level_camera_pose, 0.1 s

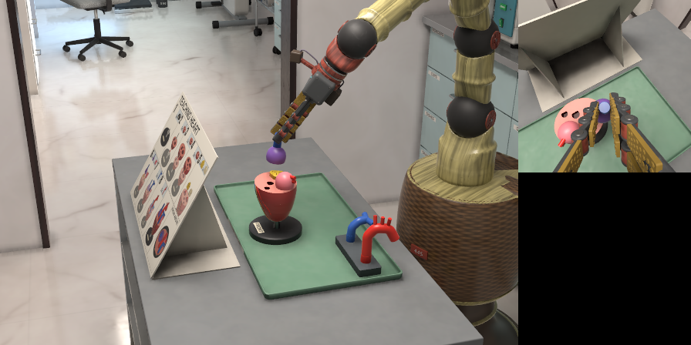R 46 641 1587, -56 82 12, 23 1 97, 16. Base. Camera 870, 0 42 91, 100 1 0
R512660647444582512523501597016 B500500500

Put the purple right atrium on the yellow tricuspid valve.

R510658641455587519540501592009
